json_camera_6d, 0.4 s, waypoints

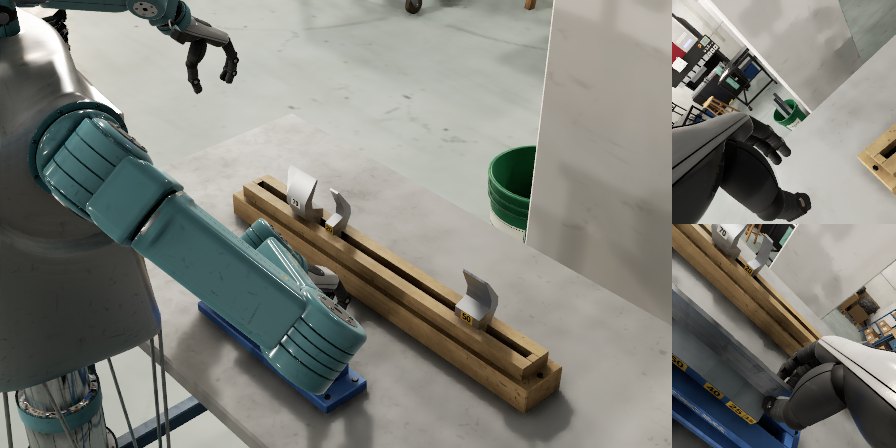R -35 155 1591, -1 83 56, 76 -36 55, 24, tips 22 35 123, 24 70 124, 4 77 125. L -228 -264 1923, 0 82 57, -75 38 -54, 50, tips 15 -14 124, 21 -79 125, 4 -79 125. Base. Camera 1111, -1 -82 -57
{"right": {"position": [-0.035, 0.155, 1.591], "rotation": [-0.652, -0.425, 0.628, 0.758, -0.358, 0.545], "gripper": 0.024, "thumb": [0.022, 0.035, 0.123], "index": [0.024, 0.070, 0.124], "middle": [0.004, 0.077, 0.125]}, "left": {"position": [-0.228, -0.264, 1.923], "rotation": [0.660, 0.425, -0.620, -0.751, 0.378, -0.541], "gripper": 0.050, "thumb": [0.015, -0.014, 0.124], "index": [0.021, -0.079, 0.125], "middle": [0.004, -0.079, 0.125]}, "base": [0.000, 0.000, 0.000]}

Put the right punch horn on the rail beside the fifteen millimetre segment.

{"right": {"position": [-0.041, 0.118, 1.562], "rotation": [-0.653, -0.423, 0.628, 0.757, -0.358, 0.546], "gripper": 0.051, "thumb": [0.016, 0.015, 0.124], "index": [0.021, 0.079, 0.125], "middle": [0.004, 0.081, 0.125]}, "left": {"position": [-0.228, -0.264, 1.923], "rotation": [0.660, 0.425, -0.620, -0.751, 0.378, -0.540], "gripper": 0.050, "thumb": [0.015, -0.014, 0.124], "index": [0.022, -0.079, 0.125], "middle": [0.004, -0.079, 0.125]}, "base": [0.000, 0.000, 0.000]}
